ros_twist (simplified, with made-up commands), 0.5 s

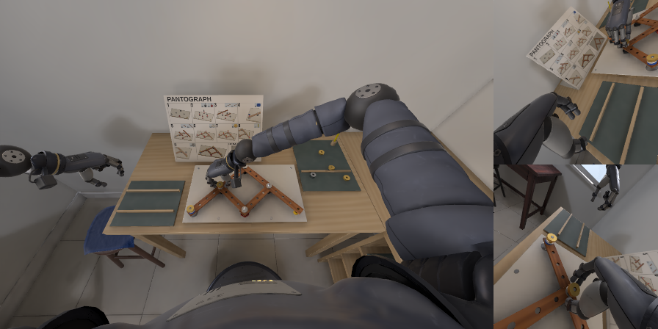R 469 44 71, 0 0 -100, 26 96 0, 30, tips 15 24 125, 23 69 126, 7 69 125, -10 40 66, -21 39 60. L 502 413 151, 0 0 -100, -74 68 0, 41, tips 15 -19 124, 24 -75 125, 6 -75 125, -10 -40 65, -21 -39 59. Base. Head -9 53. Camera 124 -10 639, 60 -9 -80, -15 -99 0

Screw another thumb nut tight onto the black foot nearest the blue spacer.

right_twist: {linear: {x: 0.005, y: 0.002, z: 0.001}, angular: {x: 0.00, y: 0.00, z: 0.96}}
right_gripper: {position: 0.029}
right_thumb: {thumb_x: 0.000, thumb_y: 0.000, thumb_z: 0.000}
right_index: {index_x: 0.000, index_y: 0.000, index_z: 0.000}
right_middle: {middle_x: 0.000, middle_y: 0.000, middle_z: 0.000}
right_ring: {ring_x: 0.000, ring_y: 0.000, ring_z: 0.000}
right_little: {little_x: 0.000, little_y: 0.000, little_z: 0.000}
left_twist: {linear: {x: 0.000, y: 0.000, z: 0.000}, angular: {x: 0.00, y: 0.00, z: 0.00}}
left_gripper: {position: 0.041}
left_thumb: {thumb_x: 0.000, thumb_y: 0.000, thumb_z: 0.000}
left_index: {index_x: 0.000, index_y: 0.000, index_z: 0.000}
left_middle: {middle_x: 0.000, middle_y: 0.000, middle_z: 0.000}
left_ring: {ring_x: 0.000, ring_y: 0.000, ring_z: 0.000}
left_little: {little_x: 0.000, little_y: 0.000, little_z: 0.000}
cmd_vel: {linear: {x: 0.000, y: 0.000}, angular: {z: 0.000}}
head: {pan: 0.00, tilt: 0.00}
